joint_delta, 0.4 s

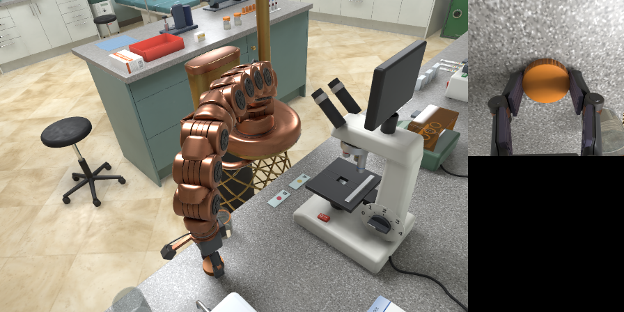R joints 29 20 18 8 -17 29 -139, 429 -542 17, 0 0 -100, -98 18 0, 53. Torso joints 582. Camera 857 -768 717, -62 49 -61, 68 73 -10

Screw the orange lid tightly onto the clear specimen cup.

R501498497497500506501490
